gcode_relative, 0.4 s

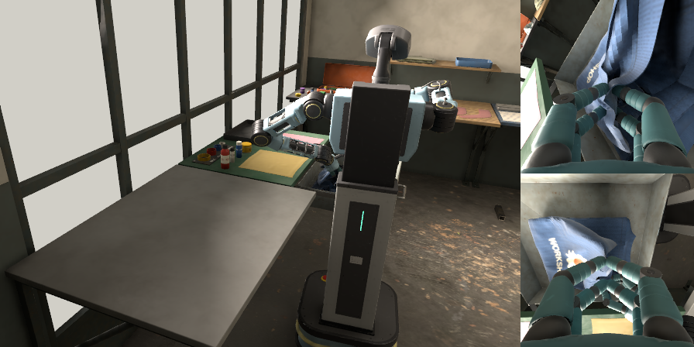R 380 35 841, -3 3 -100, -99 11 4, 0, tips 19 -8 129, 19 6 128, -19 4 127, -19 -5 128. L 395 147 733, 76 -25 -59, -63 -51 -59, 0, tips 19 10 128, 19 -5 128, -19 -7 128, -19 8 129. Base. Camera -1498 42 1512, 88 23 -40, 27 -96 3

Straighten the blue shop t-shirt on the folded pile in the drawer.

T1 G91 G1 X5.2 Y-8.5 Z1.0 A3.2 B2.4 C0.1 S0.0
T2 G91 G1 X-0.4 Y-8.5 Z19.6 A1.5 B3.4 C-4.9 S0.0
